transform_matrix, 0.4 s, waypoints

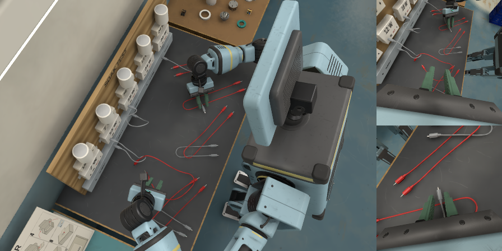R 396 -149 32, -34 38 -86, 75 66 0, 24. L 403 307 292, 7 -63 -77, -100 -9 -2, 24. Base. Camera 219 489 1446, 13 -34 -93, -92 -39 1
right matrix: -0.571 0.749 -0.337 0.396 0.647 0.663 0.377 -0.149 0.505 -0.003 -0.863 0.032; gripper: 0.024
left matrix: 0.060 -0.996 0.071 0.403 -0.770 -0.091 -0.631 0.307 0.635 -0.017 -0.772 0.292; gripper: 0.024
base: 0.000 0.000 0.000

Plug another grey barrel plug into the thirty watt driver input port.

right matrix: -0.572 0.749 -0.334 0.393 0.648 0.662 0.376 -0.145 0.504 -0.002 -0.864 0.014
